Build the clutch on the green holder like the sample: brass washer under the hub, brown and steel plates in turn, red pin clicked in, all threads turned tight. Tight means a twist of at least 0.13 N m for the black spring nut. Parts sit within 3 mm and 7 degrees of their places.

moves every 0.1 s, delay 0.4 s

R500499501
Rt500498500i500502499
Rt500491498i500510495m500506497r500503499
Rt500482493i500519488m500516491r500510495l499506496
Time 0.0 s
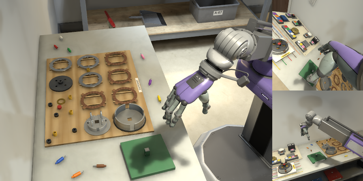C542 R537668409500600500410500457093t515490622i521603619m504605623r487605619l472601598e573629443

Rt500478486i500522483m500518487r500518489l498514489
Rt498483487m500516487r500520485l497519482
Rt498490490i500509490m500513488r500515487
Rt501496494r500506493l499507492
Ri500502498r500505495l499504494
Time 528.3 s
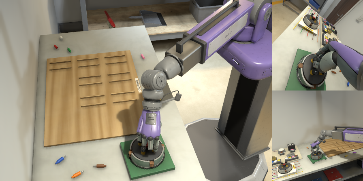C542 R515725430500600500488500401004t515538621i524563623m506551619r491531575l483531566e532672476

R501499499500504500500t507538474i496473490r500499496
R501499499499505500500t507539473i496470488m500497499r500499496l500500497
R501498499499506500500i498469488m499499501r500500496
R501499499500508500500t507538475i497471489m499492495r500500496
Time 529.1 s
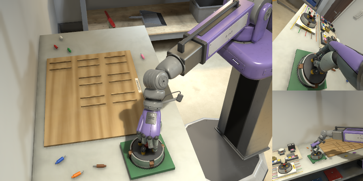C542 R515725430500600500482500402000t515540620i524563623m506545617r492528567l483531558e534672476

R500499500500512500500
R501499500500514500500
R501499500500515500500
R501498499500517501500
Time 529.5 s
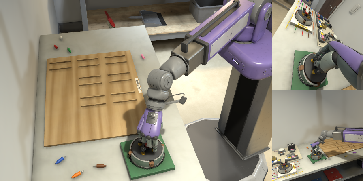C542 R515725430500600500469500405000t513541620i524563623m505543617r492528565l483531556e537672476

R501498499500517501500
R500498500499515501500
R500499500499511500500
R500499500500508500500
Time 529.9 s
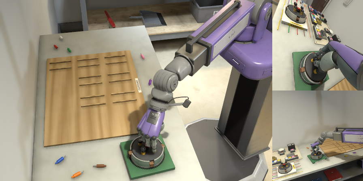C542 R515725430500600500452500412000t514540620i524563623m505543617r492528565l483531556e541672475

R500499500500507500500
R500499499500506500500
R499499500500506500500t511538475m499491493r500501497
R500499500500508500500
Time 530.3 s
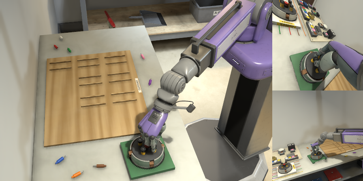C542 R516725430500600500437499423000t513541620i524563623m505543617r492528565l483531556e546672474

R500499500500513500500
R500499499500514500500
R500499499500511500500
R499499499500508500500
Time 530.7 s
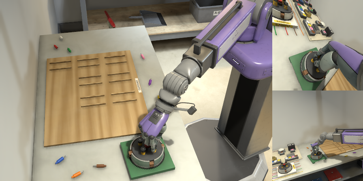C542 R516725430500600500431500428000t513541620i524563623m505543617r492529565l483531556e548672473

R499499499500506500500
R499499499500506500500
R499499500500506501500
R499499500500508501500
